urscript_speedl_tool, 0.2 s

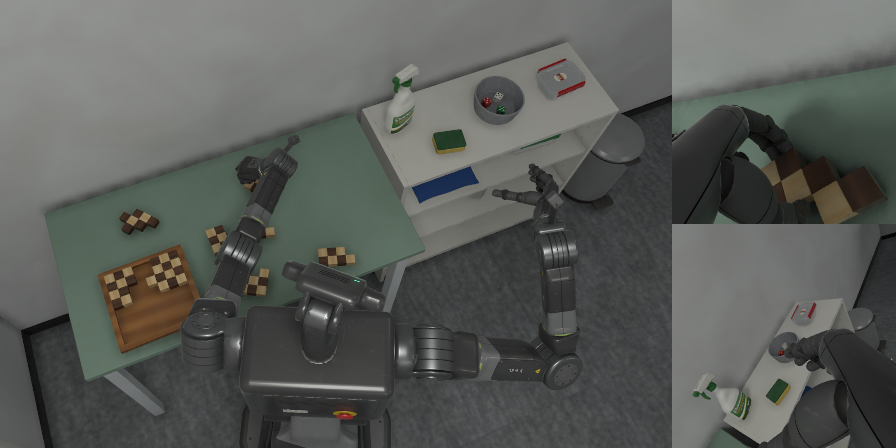R 441 1191 712, -57 44 69, 80 9 60, 96, tips 15 -12 123, 21 106 124, 4 106 125, -13 107 122, -28 104 102. L -190 1639 972, -2 100 1, 87 2 -49, 46, tips 15 -15 124, 24 -76 125, 6 -76 125, -10 -40 62, -21 -39 56. Base. Camera 1661, 3 89 45, 100 -3 0

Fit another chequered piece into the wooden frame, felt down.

speedl(in_tool([0.000, 0.000, 0.000, 0.00, 0.00, 0.00]), a=5) # right
rq_move(0) # right
set_thumb([0.000, 0.000, 0.000]) # right
set_index([0.000, 0.000, 0.000]) # right
set_middle([0.000, 0.000, 0.000]) # right
set_ring([0.000, 0.000, 0.000]) # right
set_little([0.000, 0.000, 0.000]) # right
speedl(in_tool([-0.001, 0.001, -0.003, 0.00, 0.00, 0.00]), a=5) # left
rq_move(172) # left
set_thumb([0.000, 0.000, 0.000]) # left
set_index([0.000, 0.000, 0.000]) # left
set_middle([0.000, 0.000, 0.000]) # left
set_ring([0.000, 0.001, -0.008]) # left
set_little([-0.002, -0.001, -0.008]) # left
set_base([0.000, 0.000, 0.00])
